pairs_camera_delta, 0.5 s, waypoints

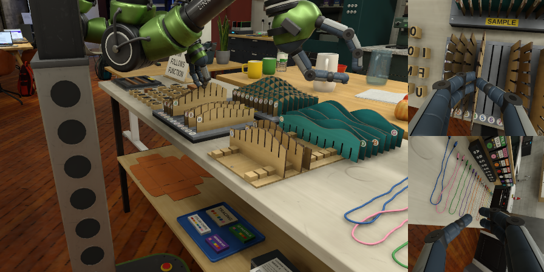R 245 -114 548, 75 66 -9, 53 -67 -51, 12, tips 0 -15 145, 12 14 147, -12 14 147. L -5 -188 1165, 18 77 62, 54 45 -71, 0, tips 0 7 144, 12 -7 146, -12 -7 146. Base. Camera 381, -1 -93 -36

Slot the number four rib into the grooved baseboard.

R: position x=+0 y=+0 z=+0 grip=+1 thumb thumb_x=+0 thumb_y=+0 thumb_z=+0 index index_x=+0 index_y=+1 index_z=+0 middle middle_x=+0 middle_y=+1 middle_z=+0 | L: position x=+1 y=+10 z=+4 rotation rx=+1.2 ry=+0.6 rz=-1.4 thumb thumb_x=+0 thumb_y=-25 thumb_z=-14 index index_x=+0 index_y=+21 index_z=-12 middle middle_x=+0 middle_y=+21 middle_z=-11 | base forward=+0 left=+0 turn_left=+0.0
